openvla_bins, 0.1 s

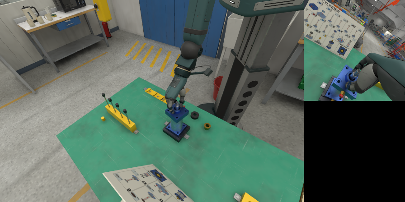R 105 30 607, 19 76 62, -79 50 -36, 19, tips 15 23 124, 15 69 125, 7 44 66. Base. Camera 645, -11 -68 -72

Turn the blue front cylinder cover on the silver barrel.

128 128 128 128 128 128 64 128 126 128 128 130 128 128 128 129 128 128 128
